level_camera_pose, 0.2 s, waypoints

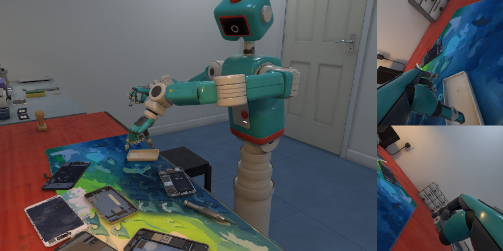R -206 244 985, -55 74 -38, -61 -67 -42, 0, tips 14 29 53, 12 32 82, 4 29 49, -6 27 43, -15 25 40. L -149 317 772, 0 100 0, 85 0 53, 46, tips 10 7 81, 10 -69 82, 4 -29 49, -6 -26 44, -14 -25 39. Camera 1108, 0 31 95, 100 1 0
R448561496445574462439433458000t500500500i500500500m500500500r500500500l500500500 L463579443500600500585500553046t500500500i500500500m500500500r500500500l500500500

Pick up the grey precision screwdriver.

L463579443500600500585500553047t500501500
